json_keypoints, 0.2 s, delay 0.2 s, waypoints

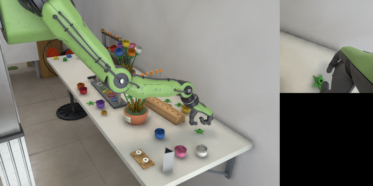R 619 -351 874, 0 0 -100, 89 -45 0, 13, tips 17 27 107, 18 66 108, 6 43 74, -10 40 66. Base. Camera -121 -960 1492, 50 74 -45, 83 -55 2
{"arm": {"points": [619.6, -350.9, 994.4, 604.8, -343.5, 874.4, 634.2, -358.2, 874.4], "thumb": [17.1, 26.9, 106.9], "index": [17.8, 66.3, 108.1], "middle": [6.3, 43.1, 73.8], "ring": [-10.1, 40.5, 65.6]}, "base": [0.0, 0.0, 0.000]}

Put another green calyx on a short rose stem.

{"arm": {"points": [620.2, -351.3, 964.6, 605.4, -344.3, 844.6, 634.5, -358.0, 844.5], "thumb": [17.2, 26.7, 106.9], "index": [17.9, 65.4, 108.1], "middle": [6.3, 43.2, 73.1], "ring": [-10.1, 40.5, 64.7]}, "base": [-0.2, 0.0, -0.001]}
